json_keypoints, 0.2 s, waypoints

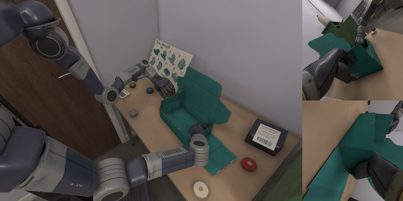R 607 -10 19, 73 17 -67, -22 97 0, 0, tips 15 37 124, 23 48 124, 4 50 124, -12 51 122, -27 51 109. L 495 238 108, 27 -38 -89, -36 82 -46, 45, tips 15 -17 124, 21 -77 125, 4 -77 125, -13 -78 122, -27 -80 110. Base. Camera 330 -366 649, 9 74 -66, 97 -22 -12
{"right": {"points": [519.6, -30.3, 98.9, 609.1, -20.0, 19.0, 604.6, -0.5, 19.0], "thumb": [15.4, 36.5, 124.0], "index": [23.1, 47.7, 123.8], "middle": [4.2, 50.3, 123.9], "ring": [-12.1, 51.2, 121.9], "little": [-27.1, 51.1, 109.4]}, "left": {"points": [462.4, 283.4, 214.2, 483.1, 264.7, 93.0, 506.4, 211.5, 122.8], "thumb": [15.2, -16.7, 124.4], "index": [20.9, -76.7, 125.4], "middle": [4.1, -77.2, 125.1], "ring": [-12.5, -77.9, 121.8], "little": [-27.3, -79.9, 109.6]}, "base": [0.0, 0.0, 0.000]}

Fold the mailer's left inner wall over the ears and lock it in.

{"right": {"points": [517.7, -31.6, 86.6, 607.1, -21.1, 6.5, 602.5, -1.6, 6.5], "thumb": [18.6, 65.9, 110.9], "index": [19.8, 37.3, 119.0], "middle": [4.7, 45.5, 121.1], "ring": [-12.3, 47.2, 120.1], "little": [-26.9, 49.4, 108.6]}, "left": {"points": [467.1, 260.8, 203.7, 492.2, 244.8, 82.9, 514.6, 190.5, 112.7], "thumb": [15.3, -16.3, 124.4], "index": [20.9, -77.1, 125.1], "middle": [3.7, -77.5, 125.3], "ring": [-12.6, -78.3, 121.8], "little": [-27.3, -80.0, 109.6]}, "base": [-0.1, 0.0, 0.000]}
